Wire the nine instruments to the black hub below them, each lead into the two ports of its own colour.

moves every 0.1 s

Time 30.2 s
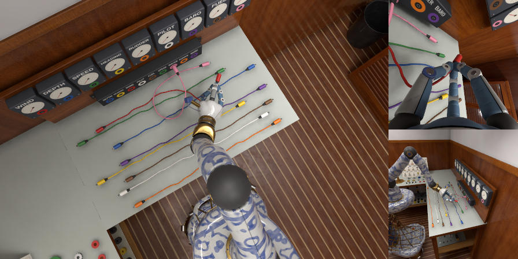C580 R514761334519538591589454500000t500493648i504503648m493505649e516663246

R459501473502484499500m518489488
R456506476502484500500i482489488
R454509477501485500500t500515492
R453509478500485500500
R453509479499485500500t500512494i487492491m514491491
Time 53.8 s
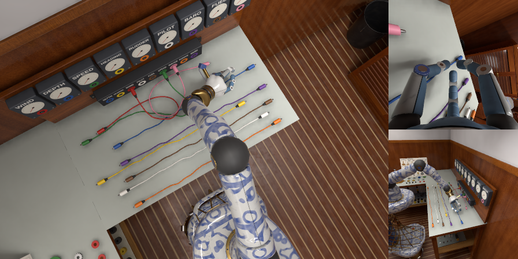C580 R534778355560550562580456458015t500484647i514508646m486508647e520686266

R518508507496518504500
R517508507497517504500
R514506506497514504500
R510504503498510503500
R507502502499506502500
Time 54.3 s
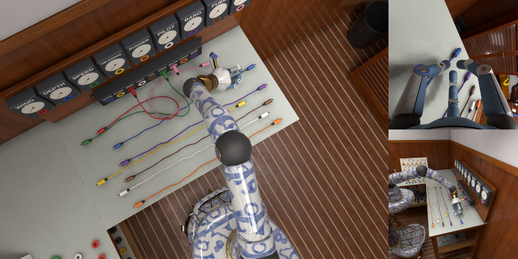C580 R541782357570557543569458441015t500484647i514508646m486508647e523695271

R503501501500503501500
hold
hold
R500500500
R501501501
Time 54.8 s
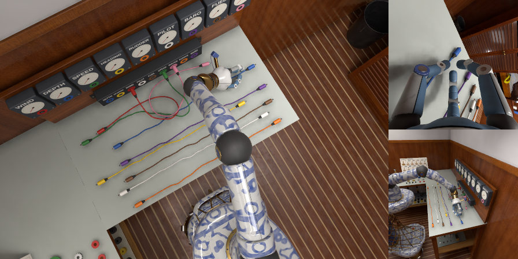C580 R542782358571557542569459440015t500484647i514508646m486508647e524696272

R507503504
R513506508
R516511511500501500500
R515513510
R510511506
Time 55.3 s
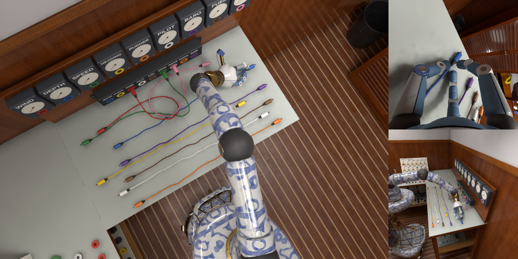C580 R548787362571557541568459439015t500484647i514508646m486508647e526702274

R504507503
R500504500
Rt500499500
hold
Rt500502501i498499500m502498500
Rt500503501i496498500m504497500
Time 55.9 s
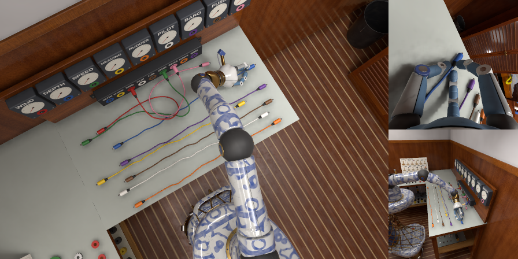C580 R548788362571557541568459439012t500487646i513508646m488507647e527703275

Rt500504501m504497500
Rt500505500i496498500m505497500
Rt500505500i496497500m505497500
Rt500506500i496497500m505497500
Rt500506499i496497500m506496499
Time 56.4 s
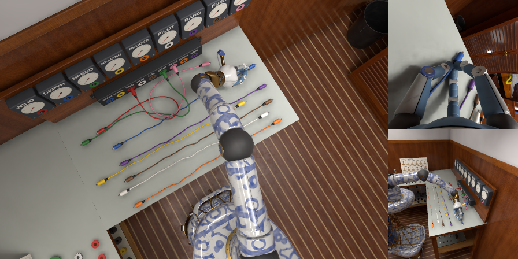C580 R548788362571557541568459439002t500492648i508504647m492506648e527703275

Rt500508499i495497500m502498499
Rt500504498i495497499m502498498
Ri494497499
Rt500511495i490494494m512491493
Rt500522487i477486482m525484482
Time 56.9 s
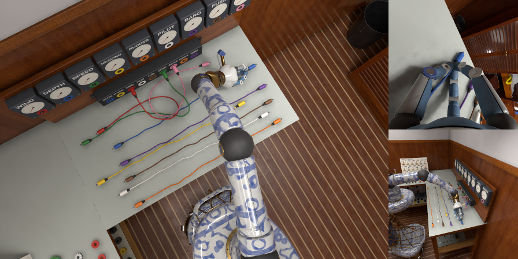C580 R548788362571557541568459439000t500494648i505504648m492507648e527703275

Rt500521488i479487483m524484483
R501497501t500515492i485490489m518488488
R500492500t500511494i491493493m512491492
R500486500t500509496i493494495m510492494
R500484500
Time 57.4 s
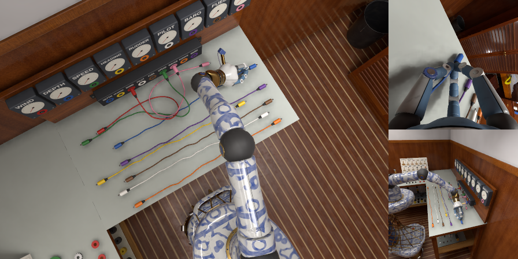C580 R548784362571557541568459440000t500494648i504504647m493506648e527701274

R501488500t500510495
Ri491493494m512491493
Rt500511494i490492493m513491492
Rt500512493i489492492m514490491
Rt500513493i488491491m515489490
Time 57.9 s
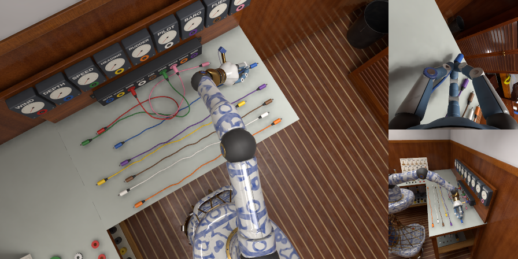C580 R549782362571557541568459439000t500494648i504504647m493506648e527699274

Rt500514492i487491490m516489489
Rt500515492i486490490m517488489
Ri487491491m516489489
Rt500510495i493494495m511492493
Rm510492494
hold
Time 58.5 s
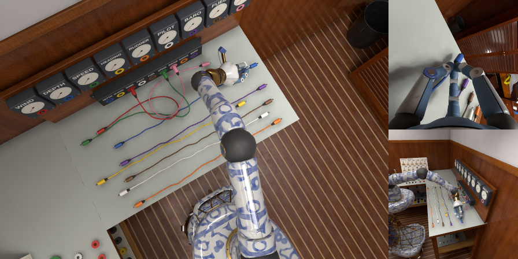C580 R549782362571557541568459439000t500494648i504504647m493506648e527699274

R500500499t500511495i491493495m512491493
Rt500512494i490493494m513491492
R500500500t500513493i489492493m514490491
Ri488491492m515489490
Rt500515492i487491491m516489489
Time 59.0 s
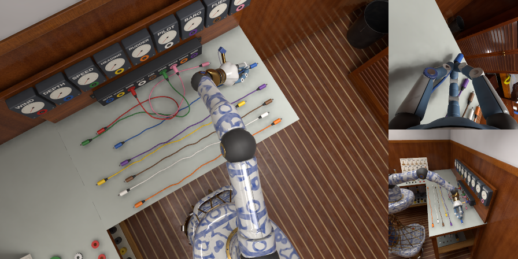C580 R549782362571557541568459439000t500494648i504504647m493506648e527699274

Rt500515491i486490490m517488488
Rt500516491i485489489m518488487
R497498498500499499500t500517490i484489488m519487486
R493497494501497499500t500514492i488491491m516489489
R484493488502494497500t500510495i493494495m510492494
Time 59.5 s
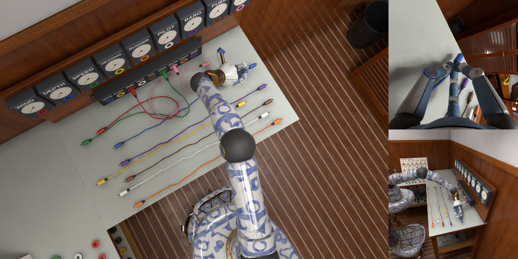C580 R547782361571556543569459441000t500494648i504504647m493506648e526698273

R475489481503491496500
R467485475504488495500m511492493
R462483471505486494500t500511494i491493494m512491492
R460482469505485494500t500512494
R458482468505484494500i490492493m514490491
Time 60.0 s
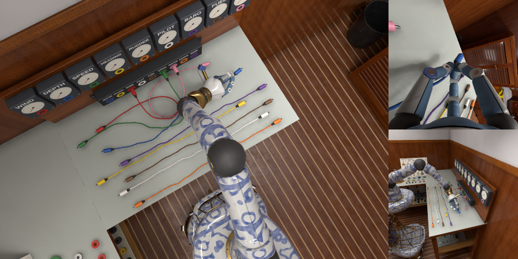C580 R530774349564546562577456454000t500494648i504504647m493506648e517683264

R458483469506484494500t500513493i489491492m515490490
R458484470506484495500t500514492i488491491m516489489
R457488472505484496500t500515492i487490491m517488489
R456492475505484497500
R453497477505484497500t500511494i491493494m512491492
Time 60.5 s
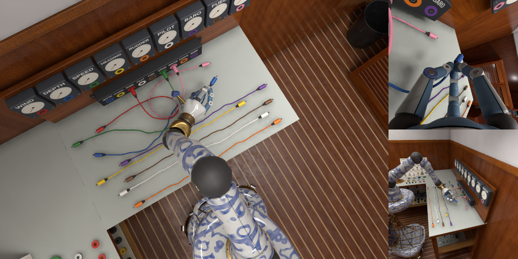C580 R507767335545534582584453473000t500494648i504504647m493506648e507674252

R451501479504484498500t500510495i493494496m510492494
R450504480503483499500t500509495i494495496
R450505481502483499500m510493494
R451504481502483499500
R450504481501482500500e489503494
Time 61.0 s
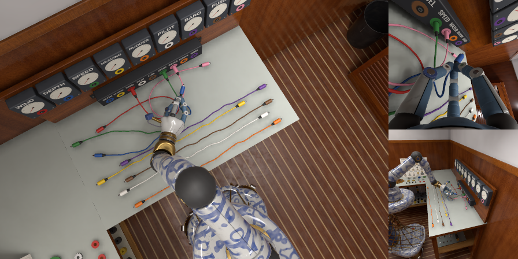C580 R480768325519529594588452497000t500494648i504504647m493506648e497676247

R451504481500482500500t500510495i493494496m510493494
R451505481499482500500
R451505482498482500500t500511495i492494495m512492493
R450505483497482500500t500510495i493495495m510493493
R450506483496481500500t500511494i492494494m512492492
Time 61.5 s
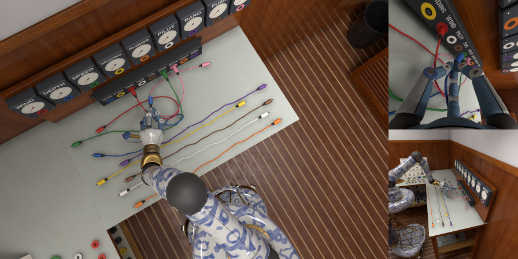C580 R453771315489531595584452525000t500494648i504504647m493506648e492677243

R450507483495481499500t500512494i490493494m513491492
R454507486494481498500i492493494m512491492
R458506491494481498500t500510495i493494496m510492494
R466506499494482498500
R474505506494484498500
